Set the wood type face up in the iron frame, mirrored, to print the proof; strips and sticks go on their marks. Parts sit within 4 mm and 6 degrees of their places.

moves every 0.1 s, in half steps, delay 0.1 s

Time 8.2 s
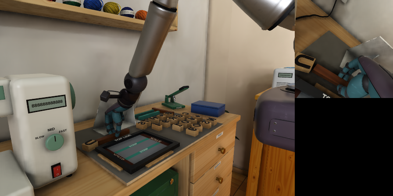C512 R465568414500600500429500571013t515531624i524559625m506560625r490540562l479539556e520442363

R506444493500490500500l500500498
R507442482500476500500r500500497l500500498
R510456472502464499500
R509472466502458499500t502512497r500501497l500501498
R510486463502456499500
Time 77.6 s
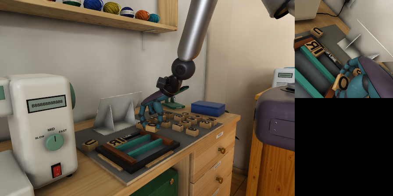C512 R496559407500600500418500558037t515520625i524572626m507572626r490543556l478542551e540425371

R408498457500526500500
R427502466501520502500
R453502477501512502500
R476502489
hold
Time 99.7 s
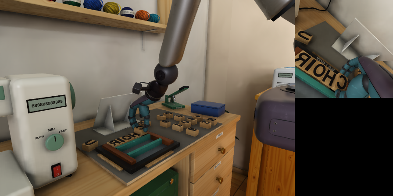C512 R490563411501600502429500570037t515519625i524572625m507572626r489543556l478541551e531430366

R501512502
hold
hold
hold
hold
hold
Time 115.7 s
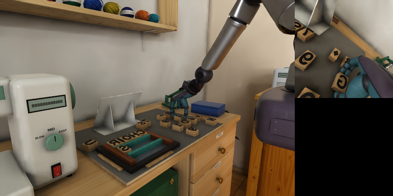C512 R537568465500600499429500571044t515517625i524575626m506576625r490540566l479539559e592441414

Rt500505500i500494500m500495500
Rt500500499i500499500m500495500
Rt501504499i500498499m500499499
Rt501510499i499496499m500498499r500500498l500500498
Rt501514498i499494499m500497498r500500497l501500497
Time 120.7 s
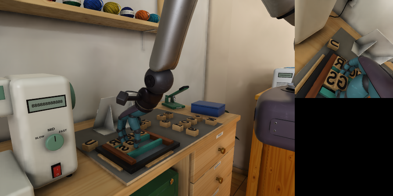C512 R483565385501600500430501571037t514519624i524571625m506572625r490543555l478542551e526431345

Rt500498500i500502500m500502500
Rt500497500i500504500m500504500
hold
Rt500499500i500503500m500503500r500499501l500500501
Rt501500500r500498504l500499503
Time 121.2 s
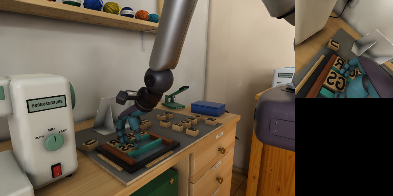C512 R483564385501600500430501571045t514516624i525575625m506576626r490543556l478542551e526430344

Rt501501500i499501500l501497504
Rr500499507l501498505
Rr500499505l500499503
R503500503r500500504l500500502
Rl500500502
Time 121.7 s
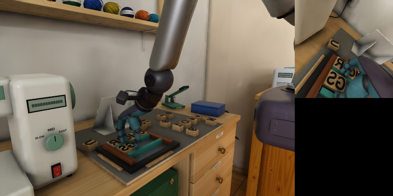C512 R483564385501600500430501571045t515516624i524576625m506577626r490540563l478539556e526430345

Rr500500502
Rl501500502
hold
hold
R515482509t500498500i500504500m500502500
R530468520
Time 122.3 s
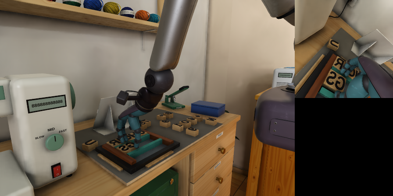C512 R483564386501600500430501571046t515516624i524577625m506578626r490541566l479539559e527430345

R559468542i500502500
R584482558
R601494572
R607498576
R609498577
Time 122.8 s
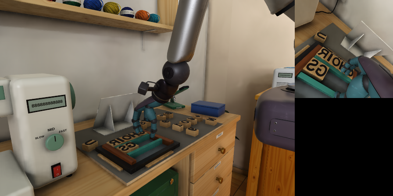C512 R500560398501600500430501571049t515515624i524579625m506579626r490541566l479539559e537424362

R611498576e565490596
R611498576e570494592
R611500576500498500500e577496587
R609500577e584498584
R610500579e590500577
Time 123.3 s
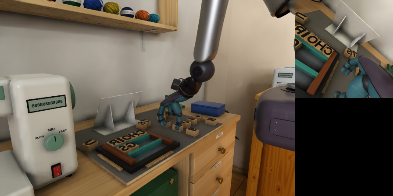C512 R523560415501600500429500571049t515515624i524579625m506579626r490541566l479539559e552422382

R610498579e595502568
R611498576e598504560
R611500576e599506553
R609500577e600508546
R609500577e602512539
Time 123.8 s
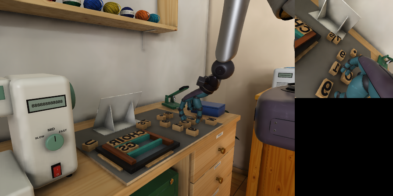C512 R546560432500600500429500571049t515515624i524579625m506579626r490541566l479539559e573423395

R609498577501498502500e599512534
R609498575
R602500569
R579512553
R554524535
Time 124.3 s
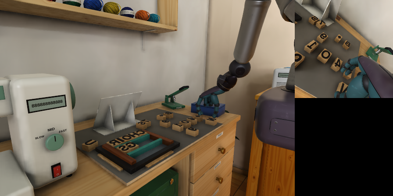C512 R568561448499600500429499570049t515515624i524579625m506579626r490541566l479539559e592426401

R529522518
hold
hold
hold
hold
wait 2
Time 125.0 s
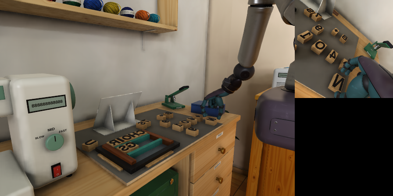C512 R572564450500600500429500570049t515515624i524579625m506579626r490541566l479539559e593429404

R499498498
R498498496
hold
R499498498
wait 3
R499514498
R499528498
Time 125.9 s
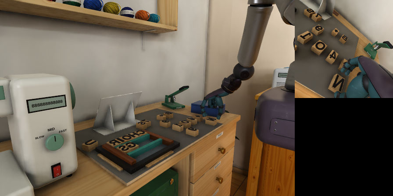C512 R571564450500600500429500570049t515515624i524579625m506579626r490541566l479539559e593429404

R499528498
hold
hold
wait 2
Rt500506500i500495500m500495500
hold
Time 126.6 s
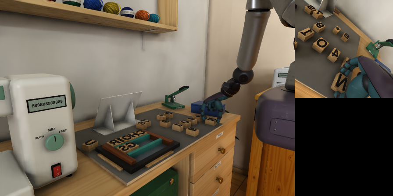C512 R571568450500600500429500570049t515515624i524579625m506579626r490541566l479539559e593432407

Ri500495500m500494500
Rt500504500i500495500m500494500
Rt500499500i500495500m500499500
Rt501504500i500499500m500498499
Rt501509498i500498499m500497498r500500498l500500499
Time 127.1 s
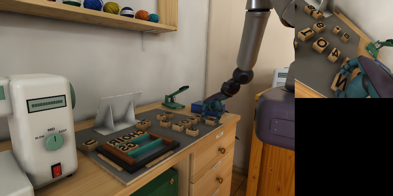C512 R571568450500600500429500570040t515518625i524572626m506573626r490541566l479539559e593432407

Rt501514497i500497499m500495498r500500497l500500497
R499486498t501512498i499496499
R498464496i499494499m499493498r500500497l501501497
R481448486r500500497
R453448466l500501498
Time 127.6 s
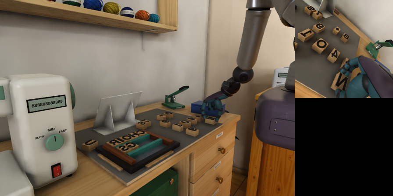C512 R571564450500600500429500570038t515520624i523573625m506573625r490540562l479540555e593429404

R423464448t500512498m500494499r500500497l500500498
R407480435
R399492432r499501497l500501498
R396498429
R396500429
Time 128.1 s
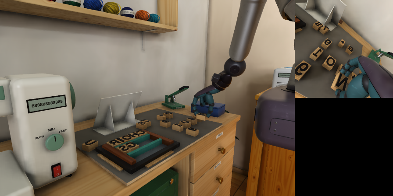C512 R553559439500600500429499570038t515520624i523573625m506573625r490541558l479541552e580423396

R397500427r500501499l500501499
R397498427
R399498426
R399498426r500501499
R400500423
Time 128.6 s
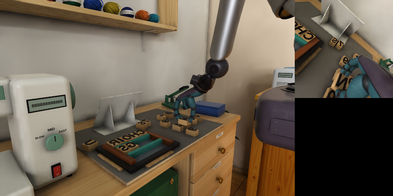C512 R528559422500600500429500570038t515520624i523573625m506573625r490542556l478542551e560421387

R401500421
R402498418
R404498419
R404498419
R405498421
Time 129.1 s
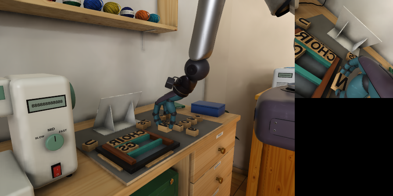C512 R509559406500600500429500570038t515520624i523573625m506573625r490543556l478542551e543422370

R409498424
R421500434e452514408
R440504447
R462506466
R481504482
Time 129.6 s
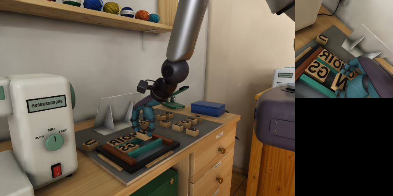C512 R492559392500600500429500570038t515520624i523573625m506573625r490543556l478542551e533425352

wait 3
R503498501
hold
hold
R502500504501500497500
R502506504
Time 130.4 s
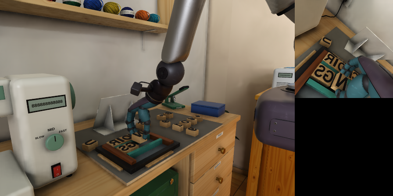C512 R490560391500600500429500570038t515520624i523573625m506573625r490543556l478542551e532425351

R502514504
R503520501502500499500
R503524501
R502520499
R498512501
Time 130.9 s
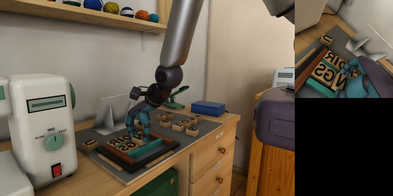C512 R490564391502600501429500570038t515520624i523573625m506573625r490543556l478542551e529429352

R496504500
R496500500
R496498500
hold
hold
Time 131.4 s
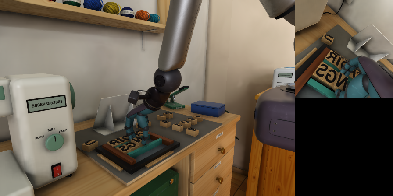C512 R489565391502600501429500570038t515520624i523573625m506573625r490543556l478542551e528430351

R502498499
hold
hold
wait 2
R504498500
R505498502
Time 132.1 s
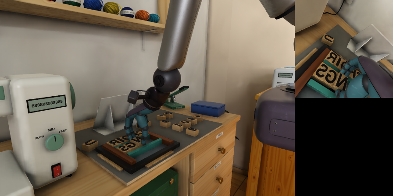C512 R489565391501600501429500570038t515520624i523573625m506573625r490543556l478542551e528430351

hold
hold
hold
Rt500509499i500496500m500496499
R502498499t500503500i500499500m500498500
Rt500499500i500501500m500501500
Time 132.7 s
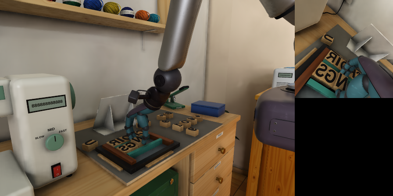C512 R489565391501600501429500570038t514520624i524573626m506573626r490543556l478542551e528429351

Rt500497500i500503500m500503500
Ri500503500m500503500
hold
Rr500498503l500500502
Rr500498506l501498505
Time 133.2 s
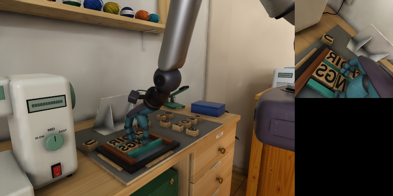C512 R489565391501600501429500570044t514517624i524576626m506576626r490543556l478542551e528429351

R509488505t501496500i500504500m500504500r500498506l500499503
R517474514r500500502l500498505
R537468534r500500502l500499504
R558476558t500499500r500500502l501499503
R579488577r500499503
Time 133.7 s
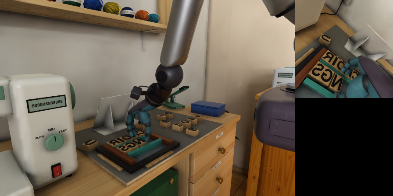C512 R494561396502600502429500570052t515513624i524580626m506580626r490540563l478539558e533425356

R587496587498502501500r500500502l501500501
R593500589r500500502l500500501
R591498591
R593498591
R593498591
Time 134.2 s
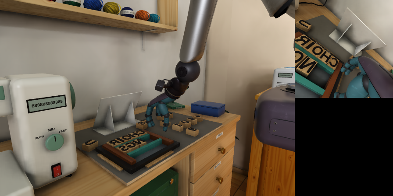C512 R511560413501600501429500571052t515513624i524580626m506580626r490540566l479539560e547424378

R593500591499502503500
R593500591
R591500591
R588498588
R577506573
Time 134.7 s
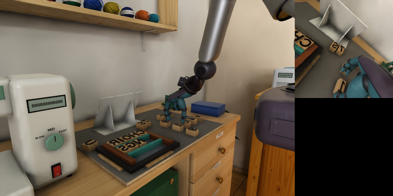C512 R530560433500600500430500571052t515513624i524580626m506580626r490540566l479539560e567425395

R558518554
R536524533
hold
hold
hold
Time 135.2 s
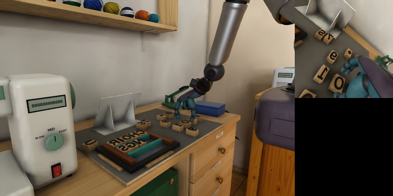C512 R539564443500600500430500571052t515513624i524580626m506580626r490540566l479539560e575428401

hold
hold
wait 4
R499516498
R497528497498498501500
R498528496
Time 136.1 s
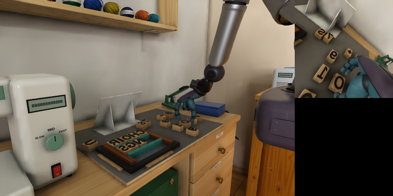C512 R539566442500600500430500571052t515513624i524580626m506580626r490540566l479539560e573430403

R499514498500498500500
hold
hold
hold
Rt500505500i500495500m500494500
hold
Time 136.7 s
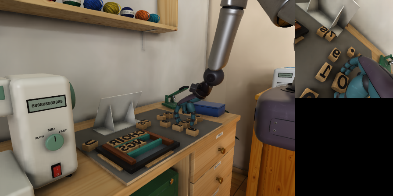C512 R539568442500600500429500571052t515513625i524580626m506580626r490540566l479539560e573431404

Rt500505500i500495500m500494500
Rt500504500i500494500m500494500
Rt500504500i500494500m500494500
Rt500499500i500494500m500499499
Rt500504499i500499499m500498498
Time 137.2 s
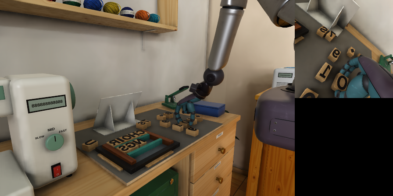C512 R539568442500600500429500571039t515518625i524572626m506572626r490540566l479539560e573431404

Rt500510498i500498499m500496498r500500498l500500498
Rt501515498i499497499m500494499r500500497l501500497
Rt501513498i499495499r500500497
R499484498i499494499r500500497l501501497
R498460494m500493498r500500497
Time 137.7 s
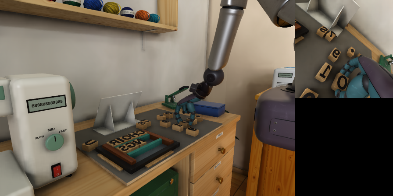C512 R539568442500600500429500571038t515519624i524572625m506572626r490540563l479539557e573431404

R482446479r500500497l500500498
R457450451r500500497l500500498
R431468425
R416484410r500501498l500501498
R411494403
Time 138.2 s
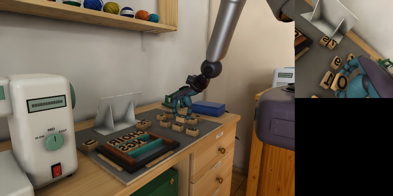C512 R531559434500600500429500571037t515519624i523572625m507572626r490540559l479540553e565423392

R410496402
R409498400r499501499l500501499
R410498402
R411498403
R414498406r500501499l500500499
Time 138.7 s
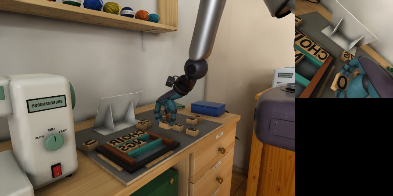C512 R511559413500600500429500571037t515519624i523572625m507572626r490541557l478542552e546422374

R425500417
R441504434
R461506456
hold
hold
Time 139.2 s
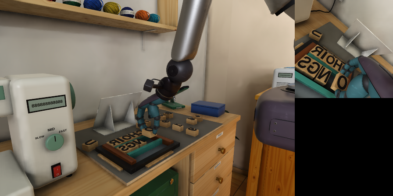C512 R497560398501600500429500571037t515519624i523572625m507572626r490542556l478542551e536424360

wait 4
R503498501
hold
hold
R501502502502498499500
R501506502504498498500
R500512500
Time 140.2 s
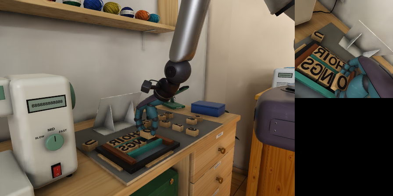C512 R496560398501600500429500570037t515519624i523572625m507572626r490542556l478542551e535424360

R502518499
R502522499
R502522499
R497516499
R495508498
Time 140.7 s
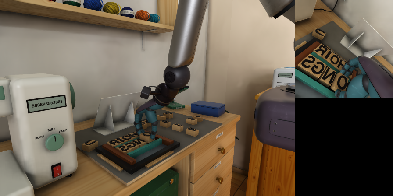C512 R496564398501600501428500570037t515519624i523572625m507572626r490542556l478542551e532428361

R491502495
R491498495
hold
hold
hold
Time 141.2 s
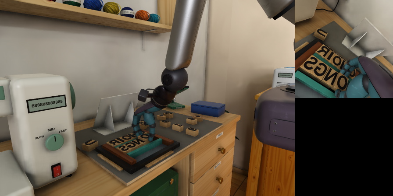C512 R494565397501600502428500570037t515519624i523572625m507572626r490542556l478542551e531428360

Rt500509499i500496500m499495499r500501500
Rt500503500i500499500m500498500
Rt500499500i500501500m500501500r500499500
Rt500497500i500503500m500503500r500499500
Rt500497500i500503500m500503500
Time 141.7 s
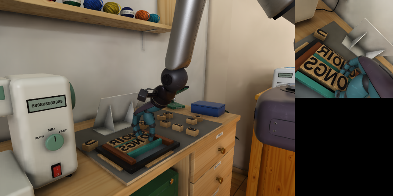C512 R494565397501600502429500570041t515517625i524574626m506573626r490542556l478542551e531428360

hold
Rt500500499i500502500m500503500r500500503l500499503
Rt500501500
R501486506501500497500t500498500i500505500m500505500r500499503
R500468520505498496500m500505499r500500502l501498503
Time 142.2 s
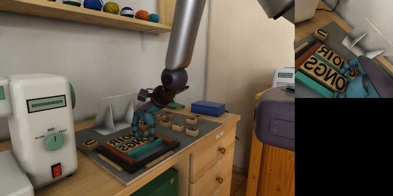C512 R494564397502600502429500570046t515516624i524576626m506578626r490541559l478541554e531428360

R496460545512498488500i500505500m500503500r500500502l501498503
R493470579520496481500i500501500r500500502l501499503
R487486608528496475500m500499500r500500502
R486496624531496471500r500500502l500500502
R485498628533496471500r500500502
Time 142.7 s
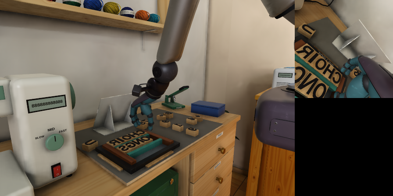C512 R493559415515597516427500568051t515514624i524580626m506580625r490541563l479539557e526431351

R486498626533494471500r500500502l500500502
R486506610529496477500r500500502
R484520583521496482500
R486524554513498490500r500499501
hold
